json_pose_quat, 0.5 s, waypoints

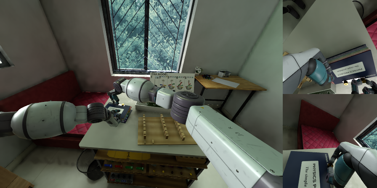R 914 234 55, 0 -1 -100, 75 66 0, 4, tips 24 40 133, 26 76 135, 9 54 92. L 764 167 77, 94 -25 -25, 30 19 94, 0, tips 22 -43 153, 24 -73 155, 9 -54 93. Base. Head 0 32. Camera 241 -1 572, 85 0 -53, 0 -100 0
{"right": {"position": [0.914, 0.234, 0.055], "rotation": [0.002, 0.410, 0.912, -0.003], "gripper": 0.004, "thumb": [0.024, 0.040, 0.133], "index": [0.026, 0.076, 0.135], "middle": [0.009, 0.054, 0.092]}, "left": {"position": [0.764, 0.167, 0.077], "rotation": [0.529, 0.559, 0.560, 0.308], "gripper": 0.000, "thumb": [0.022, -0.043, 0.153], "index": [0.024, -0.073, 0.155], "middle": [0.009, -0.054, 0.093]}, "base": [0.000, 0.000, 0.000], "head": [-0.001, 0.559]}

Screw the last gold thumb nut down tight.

{"right": {"position": [0.913, 0.233, 0.054], "rotation": [0.001, 0.659, 0.752, -0.002], "gripper": 0.000, "thumb": [0.026, 0.059, 0.124], "index": [0.029, 0.059, 0.126], "middle": [0.009, 0.054, 0.084]}, "left": {"position": [0.764, 0.168, 0.069], "rotation": [0.529, 0.558, 0.560, 0.308], "gripper": 0.008, "index": [0.022, -0.089, 0.157], "middle": [0.008, -0.054, 0.093]}, "head": [-0.002, 0.562]}
